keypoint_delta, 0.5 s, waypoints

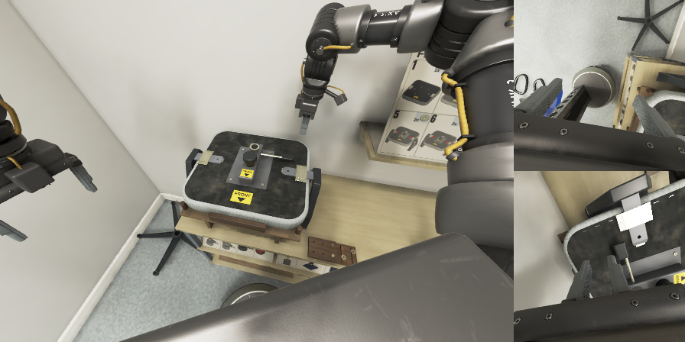R 170 375 516, 0 100 -1, -36 -1 -93, 26. L -387 300 160, -9 99 -14, 33 17 93, 110. Base. Head -15 50. Camera 752, 0 77 64, 100 0 0

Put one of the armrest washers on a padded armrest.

R499499500500501500500501500 L499500499501500501501500501 B500500396
